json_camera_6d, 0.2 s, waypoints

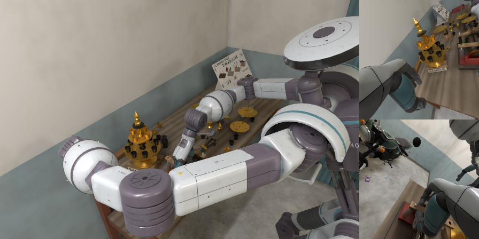R 19 240 1206, 2 85 52, -65 40 -64, 6, tips 25 39 133, 27 74 135, 9 55 79. L -329 224 1111, 7 83 55, 1 55 -83, 43, tips 21 -26 153, 30 -89 155, 5 -90 155. Base. Camera 983, -7 -83 -56
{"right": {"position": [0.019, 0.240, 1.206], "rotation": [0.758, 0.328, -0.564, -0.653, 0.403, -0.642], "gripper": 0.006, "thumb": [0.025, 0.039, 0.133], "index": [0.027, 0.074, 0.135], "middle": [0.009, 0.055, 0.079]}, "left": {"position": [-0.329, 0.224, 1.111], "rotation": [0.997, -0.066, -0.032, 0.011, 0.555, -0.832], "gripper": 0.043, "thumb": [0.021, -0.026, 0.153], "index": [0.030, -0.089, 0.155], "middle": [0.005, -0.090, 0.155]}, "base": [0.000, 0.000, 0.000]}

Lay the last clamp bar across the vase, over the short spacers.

{"right": {"position": [0.020, 0.247, 1.212], "rotation": [0.757, 0.327, -0.565, -0.653, 0.403, -0.641], "gripper": 0.000, "thumb": [0.025, 0.047, 0.130], "index": [0.028, 0.066, 0.132], "middle": [0.009, 0.055, 0.079]}, "left": {"position": [-0.329, 0.225, 1.111], "rotation": [0.997, -0.067, -0.032, 0.011, 0.554, -0.832], "gripper": 0.043, "thumb": [0.021, -0.025, 0.153], "index": [0.030, -0.090, 0.154], "middle": [0.005, -0.089, 0.155]}, "base": [0.000, 0.000, 0.000]}
